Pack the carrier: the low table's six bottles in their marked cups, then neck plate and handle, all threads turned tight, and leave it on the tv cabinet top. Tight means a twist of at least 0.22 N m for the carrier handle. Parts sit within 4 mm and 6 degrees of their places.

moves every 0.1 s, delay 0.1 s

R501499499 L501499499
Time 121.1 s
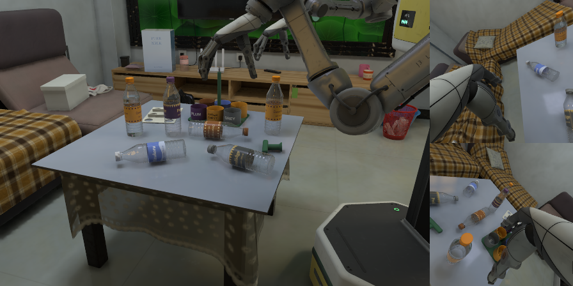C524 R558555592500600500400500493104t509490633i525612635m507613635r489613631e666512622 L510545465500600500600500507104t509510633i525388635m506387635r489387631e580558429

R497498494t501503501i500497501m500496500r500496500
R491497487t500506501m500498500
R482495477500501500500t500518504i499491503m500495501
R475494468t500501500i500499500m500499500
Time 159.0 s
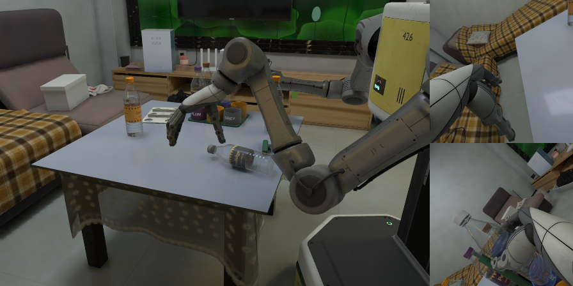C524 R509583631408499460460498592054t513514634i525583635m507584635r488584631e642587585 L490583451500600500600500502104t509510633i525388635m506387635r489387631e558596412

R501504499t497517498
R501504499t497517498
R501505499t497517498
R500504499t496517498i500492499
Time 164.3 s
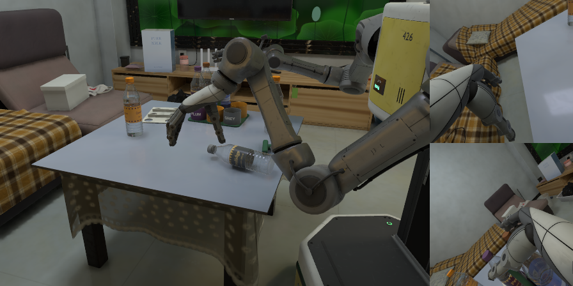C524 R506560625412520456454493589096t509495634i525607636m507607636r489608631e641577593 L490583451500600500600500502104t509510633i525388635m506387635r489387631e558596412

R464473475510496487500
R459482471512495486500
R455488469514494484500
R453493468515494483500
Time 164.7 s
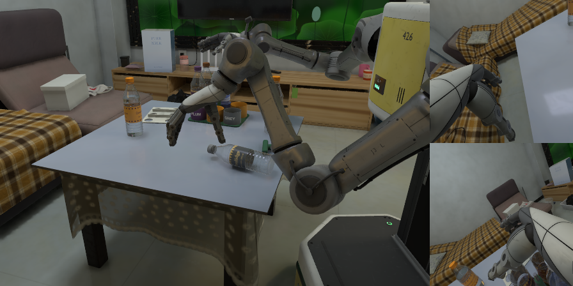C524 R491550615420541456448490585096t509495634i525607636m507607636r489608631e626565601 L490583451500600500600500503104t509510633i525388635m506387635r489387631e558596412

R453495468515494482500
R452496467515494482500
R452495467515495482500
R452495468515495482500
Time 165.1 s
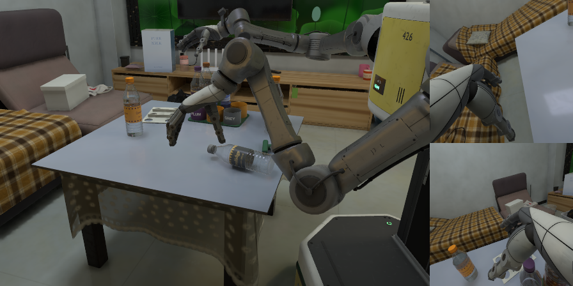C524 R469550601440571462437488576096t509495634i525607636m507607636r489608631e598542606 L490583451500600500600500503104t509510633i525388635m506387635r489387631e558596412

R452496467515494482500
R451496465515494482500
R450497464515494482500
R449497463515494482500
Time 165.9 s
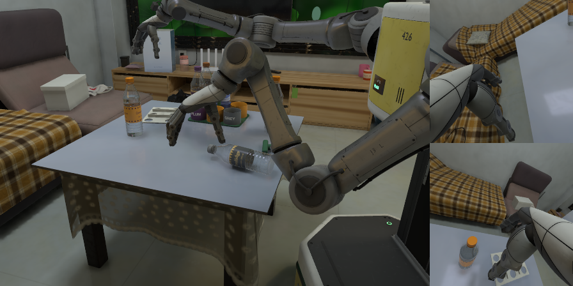C524 R430550577490599491421497562096t509495634i525607636m507607636r489608631e538527569 L490583451500600500600500503104t509510633i525388635m506387635r489387631e558596412

R470520475508497493500
R482523484505498497500
R492520491
R498513496
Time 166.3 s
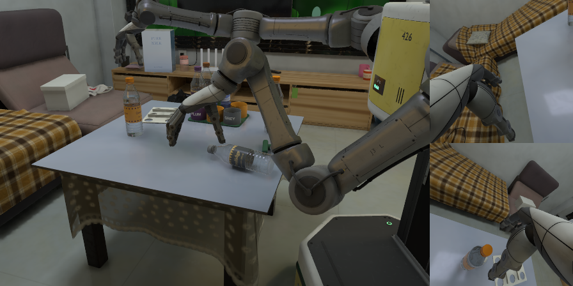C524 R420556570500600500419500559096t509495634i525607636m507607636r489608631e529525554 L490583451500600500600500502104t509510633i525388635m506387635r489387631e558596412

R500506498
R501501497
hold
hold
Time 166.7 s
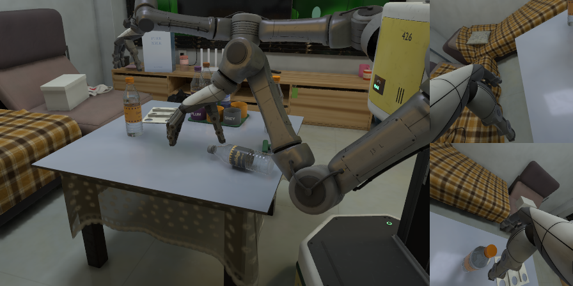C524 R419560569500600500419500558096t509495634i525607636m507607636r489608631e528527553 L490583451500600500600500503104t509510633i525388635m506387635r489387631e558596412

hold
hold
hold
R502498498
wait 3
R503509499t500502500i500498500m500498500r500496500
R503521500t501504500i500496500m500496500r500494500
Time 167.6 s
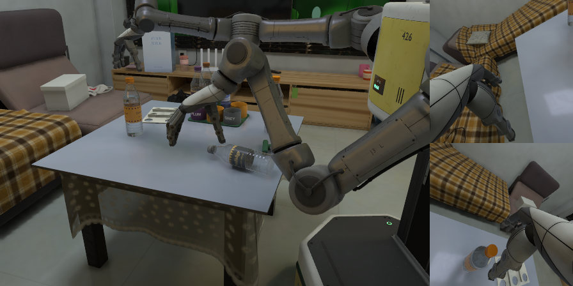C524 R419560569500600500419499558096t509495634i525607636m507607636r489608631e528527553 L490583451500600500600500502104t509510633i525388635m506387635r489387631e558596412

R503532501m500496500r500494500
R502536500t501503500i500497500m500496500r500494500
R503538500t501504500i500497500m500495500r500494500e500518499
R503538500i500497500r500494500
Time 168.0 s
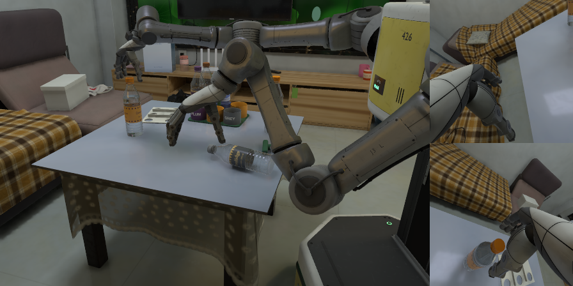C524 R420574569500600500419500558086t510499634i525602636m507602636r489600631e530536555 L490583451500600500600500502104t509510633i525388635m506387635r489387631e558596412

R503533501500501500500t501504500i500497500m500495500r500494500
R503528500t501504500i500497500m500495500r500494500
R502519499t501504500i500497500m500495500r500494500
R502511499t501504500i500497500m500495500r500495500
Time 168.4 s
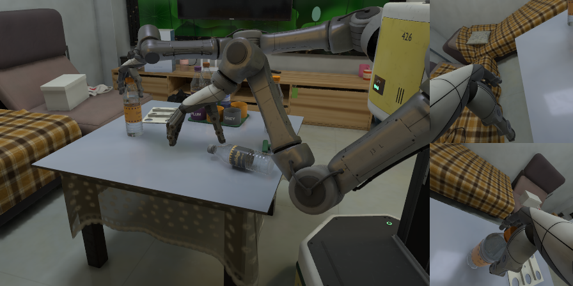C524 R420586570500600500419500559077t511504634i525599636m507596636r489593631e531541554 L490583451500600500600500502104t509510633i525388635m506387635r489387631e558596412

R502504499t501504500i500497500m500495500r500495500
Rt501504500i500497500m500495500r500495500
Rt501504500i500497500m500495500r499495500
Rt501504500i500496500m500495500r499495500
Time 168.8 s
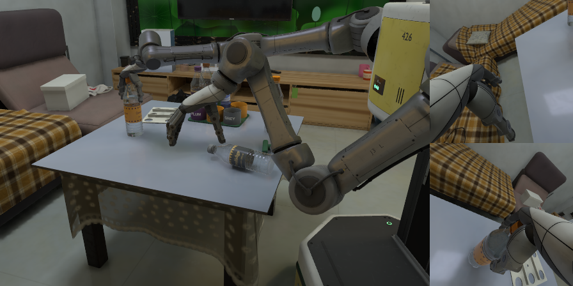C524 R420590570500600500419500559068t512509634i525595636m507590636r489586631e531543554 L490583451500600500600500502104t509510633i525388635m506387635r489387631e558596412

Rt501505500m500500499r500495500
Rt500499500i500496500r500496500
Rt500499500i500496500r500496500
Ri500496500r500496500
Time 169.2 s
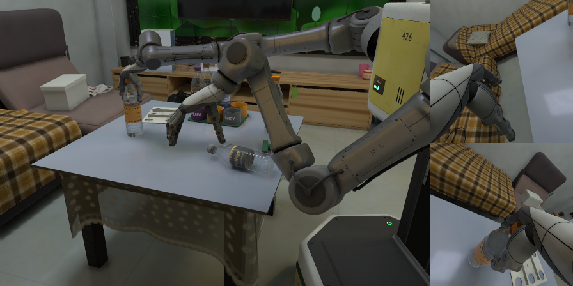C524 R420590570500600500419500559063t512511634i525591636m507590635r489580631e531542554 L490583451500600500600500502104t509510633i525388635m506387635r489387631e558596412

Rt501511499i500496499m500497500r500506500
Rt502523498i499491499m500494500
Rt502531495i499485498m500492499
R501498499t502528495i499484498m500491498
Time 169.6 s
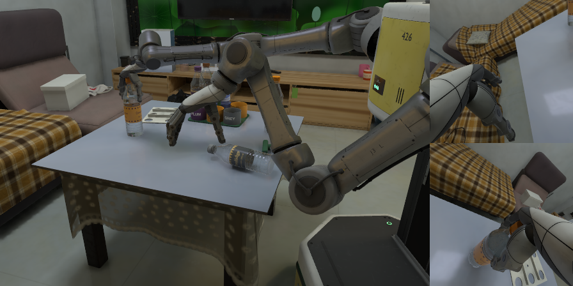C524 R420590570500600500419500559059t513515634i525590635m507589635r488584631e531542554 L490583451500600500600500502104t509510633i525388635m506387635r489387631e558596412

R500497499499499500500t502528494i499481498m500488498r500499500
Rt501527494i498480497m500488498r500497500
R501496499t501526494
R502487498t501526494i498482497
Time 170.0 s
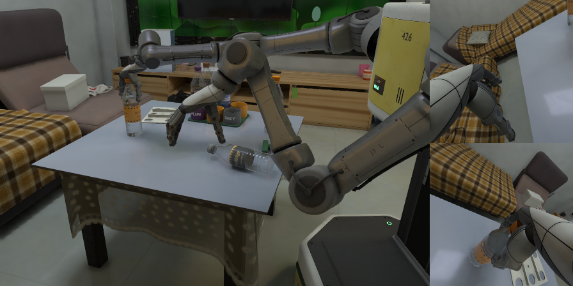C524 R420590570500600499419501558054t513518634i525587635m507587635r488584631e531542553 L490583451500600500600500502104t509510633i525388635m506387635r489387631e558596412

R503475498500499501500t501526494
R508462494500494501500t501526495i499483498
R514457490500489500500t500526495
R523460492500484500500t500526494e519489535
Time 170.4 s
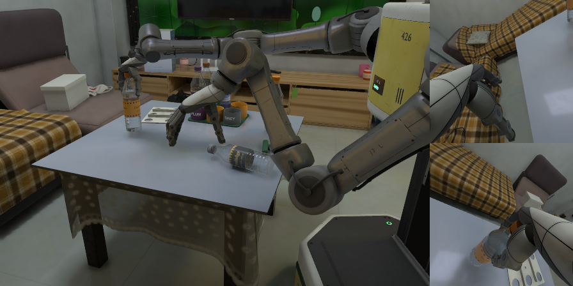C524 R421582569500600500417500556052t513518634i525587635m507587635r488582631e532540557 L490583451500600500600500502104t509510633i525388635m506387635r489387631e558596412

R530469498500481500500t500526494e526492541
R540480508500479500500t500526494e534497547
R546487515500478499500t500526494e541499547
R550492521499479499500t500526494e547496547
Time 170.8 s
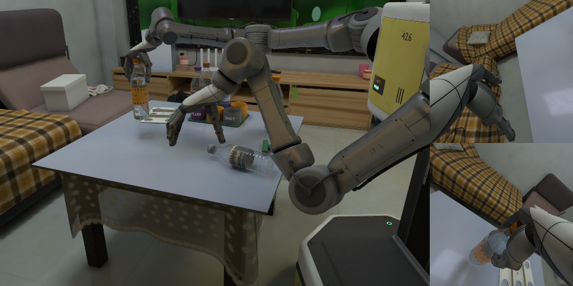C524 R432570568499600500406499533052t513518634i525587635m507587635r488582631e543537574 L490583451500600500600500502104t509510633i525388635m506387635r489387631e558596412

R552494524499479499500t500526494e550491544
R552495525499479500500t500526494
R552496525499479500500t500526494
R552496525499479499500t499526494
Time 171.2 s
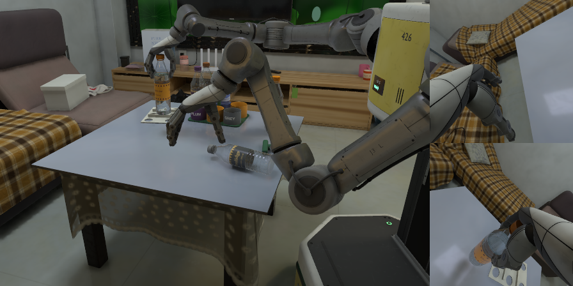C524 R453569577499600501400499504052t513518634i525586636m507587635r488582631e564534593 L490583451500600500600500502104t509510633i525388635m506387635r489387631e558596412

R552495525499479499500t499526494
R552495525499479499500t499526494
R552496526499479499500t499526494
R553496526500479499500t499526494
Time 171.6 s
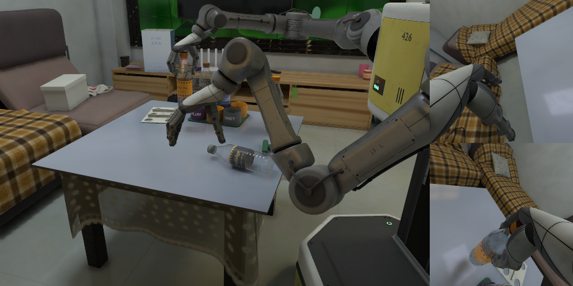C524 R473569587500600500403500474052t513518634i525586636m507587635r488582631e585526604 L490583451500600500600500502104t509510633i525388635m506387635r489387631e558596412

R552495525500479500500t499526494
R552495525499479500500t499526494
R552495525499479499500t499526494
R552496526500479499500t499526494
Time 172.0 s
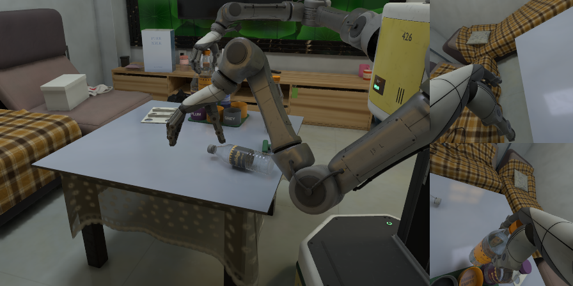C524 R497568598499600500418499443052t513518634i525586636m507587635r488582631e605510607 L490583451500600500600500502104t509510633i525388635m506387635r489387631e558596412

R552495526500479499500t498526494
R551494527500480499500t498526494
R549494529499479499500t498526494
R545493533499479499500t498526494
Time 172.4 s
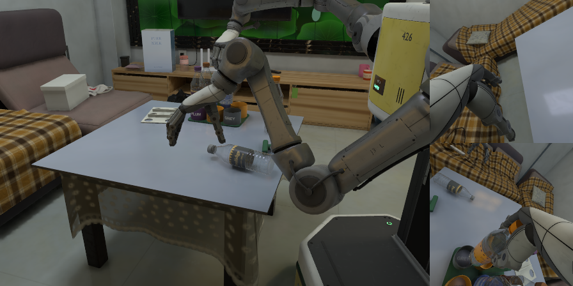C524 R517567609499600500437500422052t513518634i525586636m507587635r488582631e611494604 L490583451500600500600500502104t509510633i525388635m507387635r489387631e558596412

R540494535500480499500t498526494
R528498531500484499500t498526494
R514504522500488499500t498526494e496539512
R500510511500493499500t498526494e492539510
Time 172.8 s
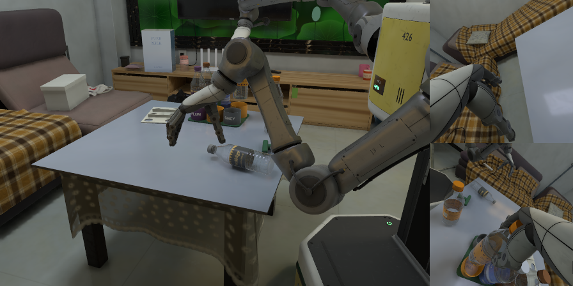C524 R530566621499600500458500409052t513518634i525586636m507586635r488582631e611496605 L490583451500600500600500502104t509510633i525388635m506387635r489387631e558596412

R493510502t498526494e490531507
R494505498t497526494
Rt497526494
Rt497526494
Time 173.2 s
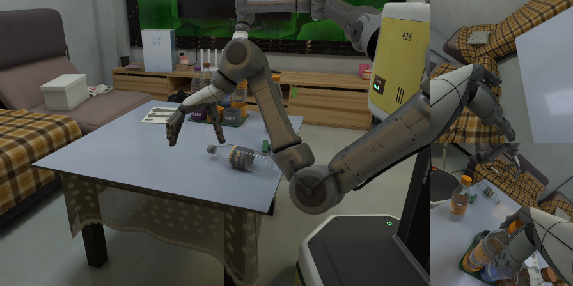C524 R528571624500600499464500407052t513518634i525586636m507586635r488582631e608507607 L490583451500600500600500502104t509510633i525388635m506387635r489387631e558596412

Rt497526494
R501498499t497526494
R499500499500500499500t497526494i499484498
R498502500500500498500t497526494
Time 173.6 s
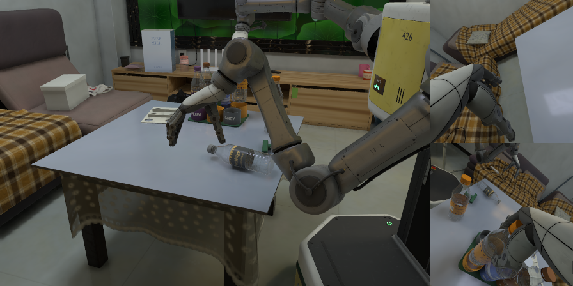C524 R528571624500600500463500407052t513518634i525586636m507586635r488582631e608508607 L490583451500600500600500503104t509510633i525388635m506387635r489387631e558596412

R498507499t497526494
R500513499t497526494
R501518498501500500500t497526494
R502520499t496526494
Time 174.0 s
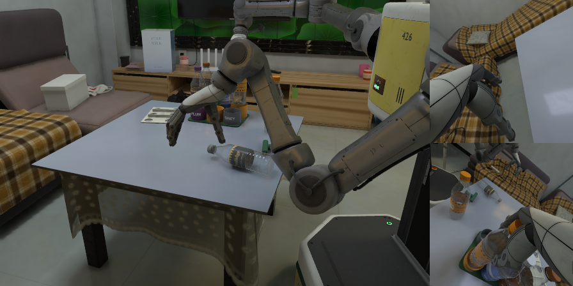C524 R527575624502600499463500407052t513518634i525586636m507586635r488582631e607512608 L490583451500600500600500502104t509510633i525388635m506387635r489387631e558596412

R501520499t496526494
R501520499t496526494
R501517499t496526494
R502512499t496526494
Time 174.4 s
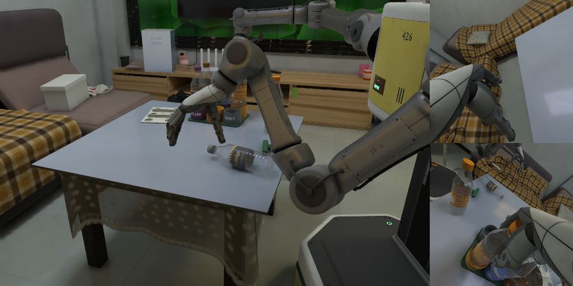C524 R527586624503600500463501407052t513518634i526586636m507586635r488582631e606519609 L490583451500600500600500502104t509510633i525388635m506387635r489387631e558596412

R501506499t496526494
R501502499t496526494
Rt496526494
Rt496526494
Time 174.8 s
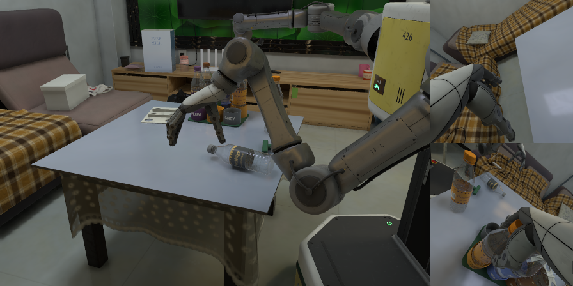C524 R527589624502600500463501407052t513518634i526586636m507586635r488582631e606520609 L490583451500600500600500502104t509510633i525388635m506387635r489387631e558596412

Rt496526494
Rt496526494
R502502499t496519496i499488498m500493498 L499498499t500498500i500502500m500502500r500502500
R502501499t499507499i500496500m500497500 L491492499500503500500t500499500i500501500m500501500r500504500e488491492
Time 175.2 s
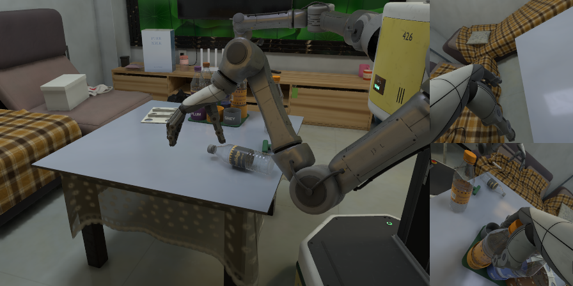C524 R527589624502600500463501407052t513518634i526586636m507586635r488582631e606520609 L490583451500600500600500502104t509510633i525388635m507387635r489387631e558596412

Rt500499500i500501500m500501500 L481485499500507500500t500489503i500506502m500504501e476482483
R501500499r500501500 L469477499500510500500t500498500i500502500m500501500r500501500e464469472
Ri500501500m500501500r500502500 L460471498500513500500t500496501i500503501r500501500e458458464
Rt500501500m500501500 L455466498501514501500t500492501i500505501m500502500e456448460
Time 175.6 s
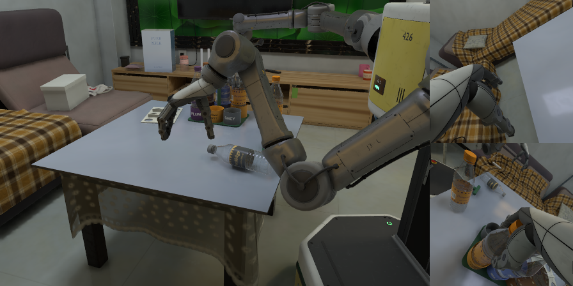C524 R527589624502600500463501407057t513515634i526588636m507588635r488582631e606520609 L483578451501600499600499494096t510503635i525392636m506390636r489390631e550589405

R502499499t500499500i500502500m500503500r500504500 L453464497501515501500t500483502i500507501m500504500e461444463
R501491499t499494500i500506500m500506500r500508500 L453464497501515501500t500485501e468446477
R501480499t498490499i499510499m500511500r500511500 L453464497502515501500t499492500i500500499
R500465499t498487499i499511499m499511500r500512500 L457467498502514501500t498516498i501486497m500498500
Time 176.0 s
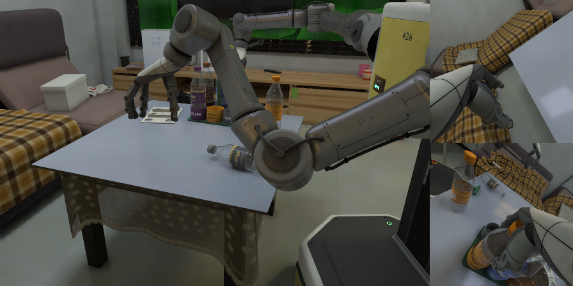C524 R527588624503600500463501407063t512512634i526592636m507592635r488587631e606520609 L463564450501600498596499473075t512490636i524405639m506393636r489391631e533567392

R500455499t498489500i499510500m499510500r500512500 L462470498501512501500
R500450499t499491500i500509500m500509500r500511500 L471477498501509501500
R501450499t499493500i500507500m500509500r500510500 L480484498501507501500i500496498
R501452499m500505500 L490492498
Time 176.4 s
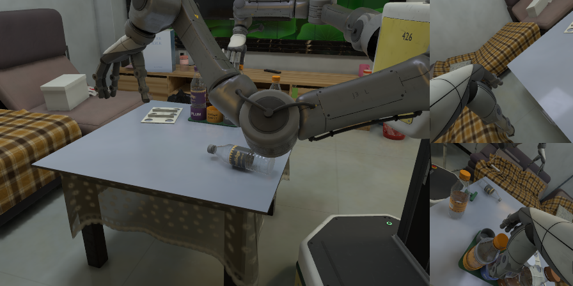C524 R527569624502600501463501407094t510497633i525607635m507607635r488605631e607510607 L447552450501600499590498456097t509505634i525392636m506392636r489391631e526549394

R502457499i500501500m500501500 Lt500501499
R502467499m500498500
R501478499 L501499500i500495498
R501488499m500499500
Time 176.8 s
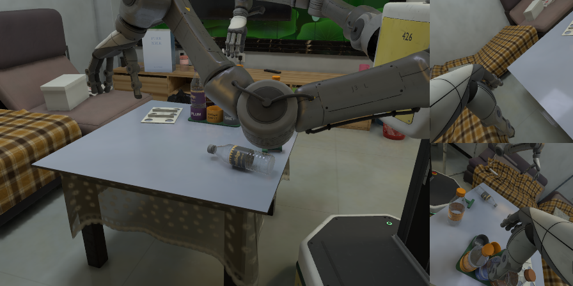C524 R527555624502600500463501407100t509493633i525609635m507610635r488609631e607506607 L445551450501600500589499454096t509506634i525396637m506392636r489391631e526548394

hold
hold
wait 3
L502498498
hold
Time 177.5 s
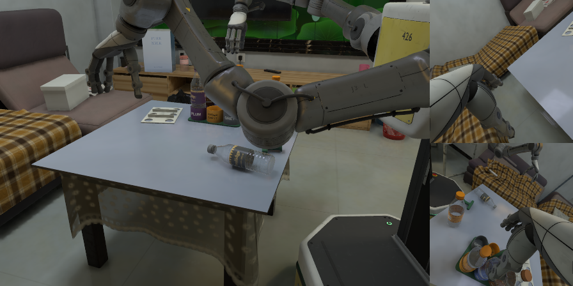C524 R527552624503600500463501407099t509493633i525609635m506609635r488609631e606505607 L445551450500600500589499454097t509507633i524396637m506392636r489391631e526548394

hold
hold
B499499501
B497496502
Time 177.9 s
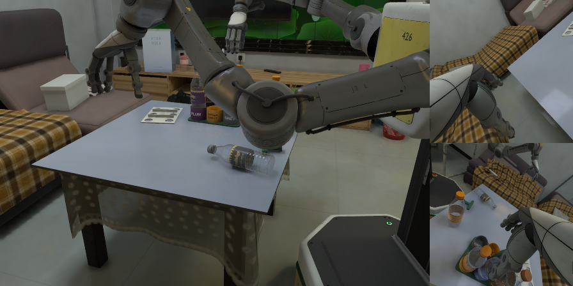C524 R527552624503600500463501407099t509493633i525609635m506609635r488609631e606505607 L445551450500600500589499454097t509507633i524396637m506392636r489391631e526548394

B493491504
B489485506
B485480509
B481475511
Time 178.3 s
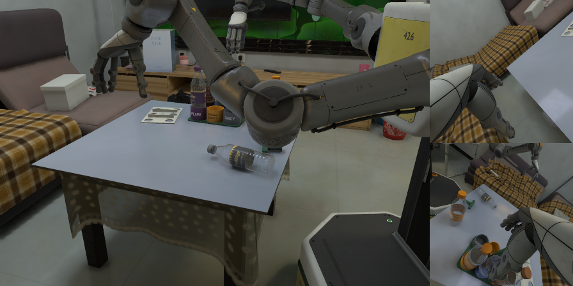C524 R527552627503600500465501406099t509493633i525609635m506609635r488609631e607505610 L448551451501600500590499455097t509507633i524396637m506392636r489391631e529548396

B477471513
B474466514
B471462516
B469458518
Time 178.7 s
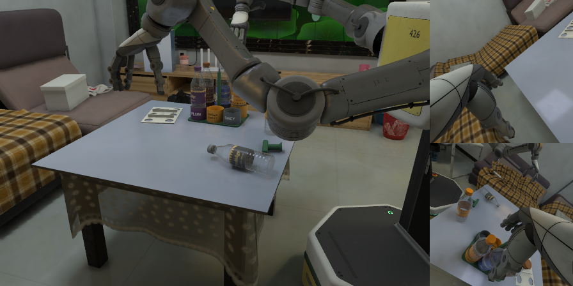C524 R531552637503600501469501405099t509493633i525609635m506609635r488609631e611505624 L459551458500600500591499459097t509507633i524396637m506392636r489391631e543548407

B466454521
B463451522
B460448523
B459446524
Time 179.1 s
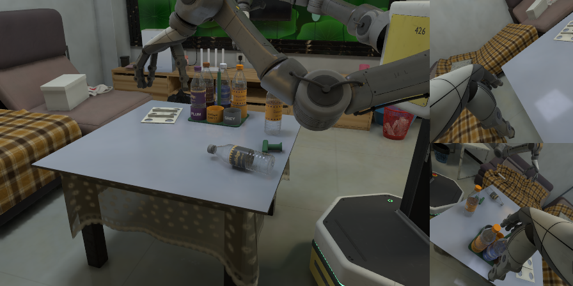C524 R534552650503600501475501403099t509493633i525609635m506609635r488609631e615505642 L474551467501600500594499465097t509507633i524396637m506392636r489391631e561548422

B458443525
B456441526
B455439526
B454438527
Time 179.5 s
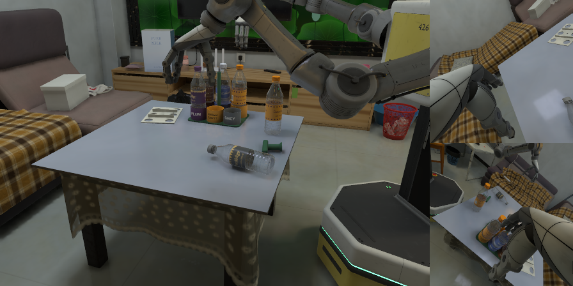C524 R537552666503600501482501402099t509493633i525609635m506609635r488609631e618506665 L490551480501600500596499472097t509507633i524396637m506392636r489391631e580548441

B454438527
B454438527
B454438527
B454438527
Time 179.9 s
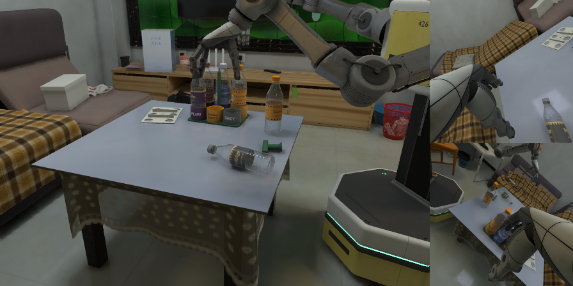C524 R539552682502600501489501401099t509493633i525609635m506609635r488609631e619506683 L505551493500600500598500479097t509507633i524396637m506392636r489391631e595548457

B455440526
B457441525
B458444525
B459446524
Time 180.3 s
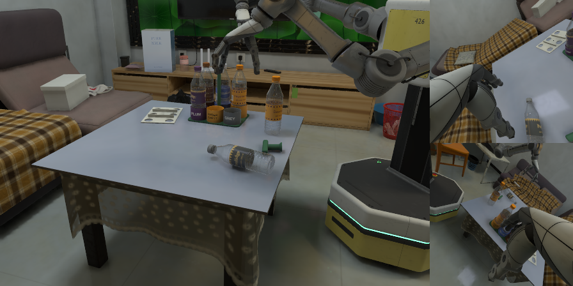C524 R539552701502600501497501400099t509493633i525609635m506609635r488609631e619505712 L521551510501600500599499487097t509507633i524396637m506392636r489391631e616548484

B462449522
B464452521
B467456520
B469459518
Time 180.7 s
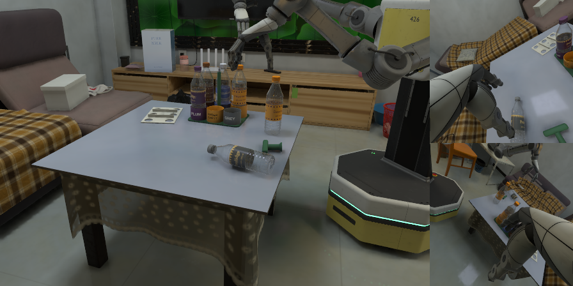C524 R538552714502600501503501400099t509493633i525609635m506609635r488609631e619505727 L531551522501600500600499493097t509507633i524396637m506392636r489391631e626548499

B472463516
B476468514
B479473512
B483477510
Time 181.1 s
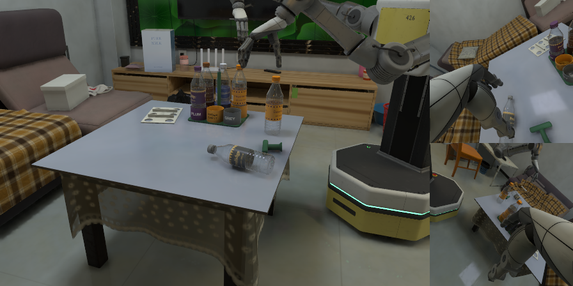C524 R537552725502600501507501400099t509493633i525609635m506609635r488609631e616505744 L539551533501600500600499497097t509507633i524396637m506392636r489391631e636548517

B486482508
B490487506
B494493503
B498496502
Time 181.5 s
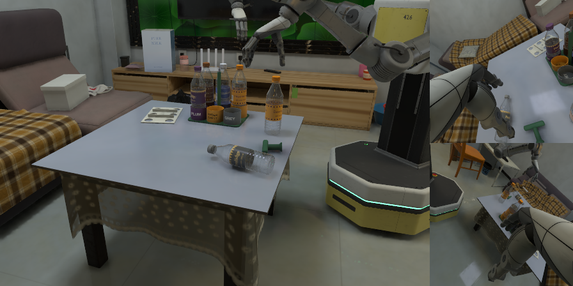C524 R537552729502600501509501400099t509493633i525609635m506609635r488609631e616505749 L542551537501600500600499499097t509507633i524396637m506392636r489391631e639548522

B499493502
B498485506
B496474509
B494464513
